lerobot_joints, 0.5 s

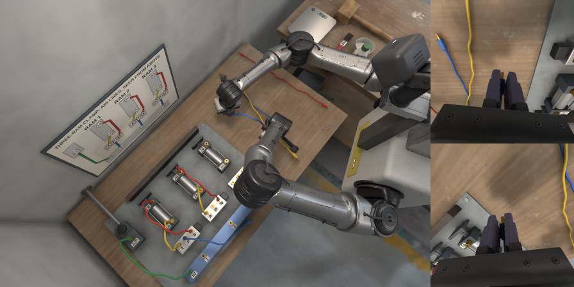R joints 82 13 -86 76 76 -93 -68, 596 -23 141, 7 -8 -99, -75 -66 -1, 11. L joints 110 13 -125 121 92 -54 71, 380 25 117, 2 -2 -100, 50 87 -1, 11. Torso joints 286. Base. Camera 453 441 1170, 12 -28 -95, -92 -38 0
{"right_j1.pos": 81.8, "right_j2.pos": 12.7, "right_j3.pos": -85.5, "right_j4.pos": 76.4, "right_j5.pos": 75.9, "right_j6.pos": -92.6, "right_j7.pos": -68.3, "right_grip.pos": 12, "left_j1.pos": 110.3, "left_j2.pos": 13.4, "left_j3.pos": -124.9, "left_j4.pos": 120.9, "left_j5.pos": 91.6, "left_j6.pos": -53.9, "left_j7.pos": 71.5, "left_grip.pos": 12, "t1.pos": 286.4, "forward.pos": 0.0, "left.pos": 0.0, "turn_left.pos": 0.0}

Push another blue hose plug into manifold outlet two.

{"right_j1.pos": 77.7, "right_j2.pos": 16.9, "right_j3.pos": -79.0, "right_j4.pos": 87.8, "right_j5.pos": 81.7, "right_j6.pos": -92.7, "right_j7.pos": -43.7, "right_grip.pos": 0, "left_j1.pos": 112.4, "left_j2.pos": 20.5, "left_j3.pos": -128.1, "left_j4.pos": 125.3, "left_j5.pos": 78.1, "left_j6.pos": -49.8, "left_j7.pos": 73.3, "left_grip.pos": 0, "t1.pos": 286.5, "forward.pos": 0.0, "left.pos": 0.1, "turn_left.pos": 0.0}
